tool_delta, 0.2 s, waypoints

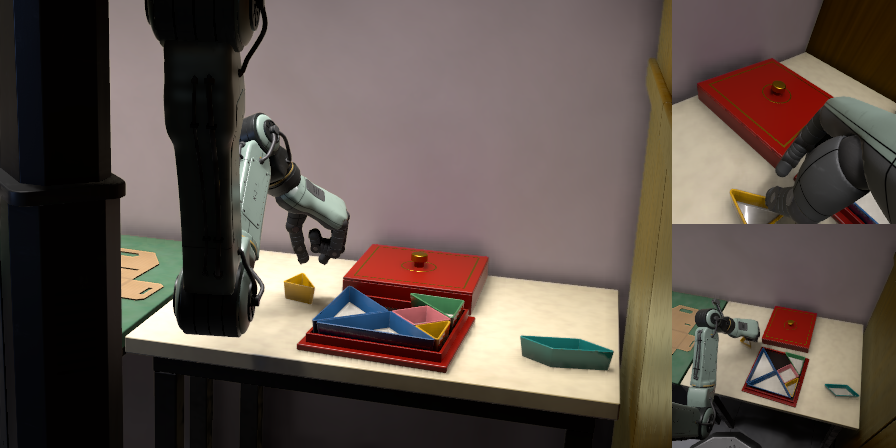R -16 526 1756, -8 95 31, 99 5 9, 5, tips 19 38 149, 21 73 150, 8 52 89, -13 48 80. Base. Camera 609, 1 26 97, 100 -4 0

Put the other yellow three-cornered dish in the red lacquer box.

R502497521498504509501t500500500i500501500m500500500r500500500
